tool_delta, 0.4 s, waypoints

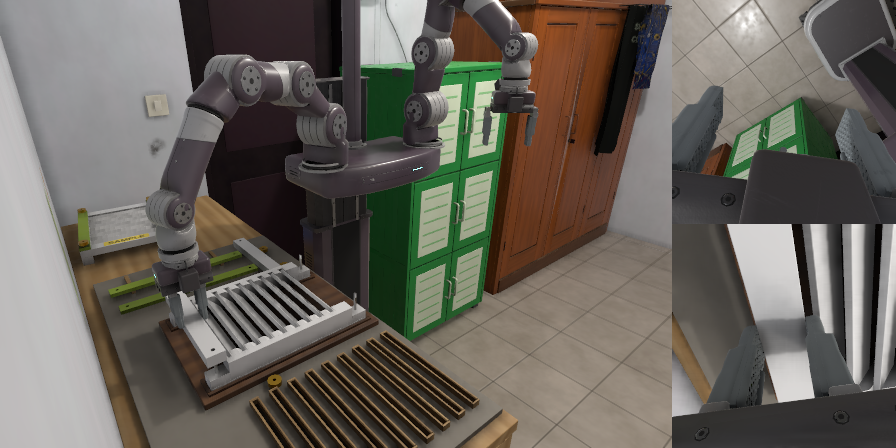R -296 481 680, 0 100 0, 81 0 59, 35. L 440 238 1083, 0 100 0, -99 0 16, 94. Base. Camera 592, -1 39 92, 100 2 0

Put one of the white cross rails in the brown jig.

R500499506500500500465 L500500500500500500500 B500500500
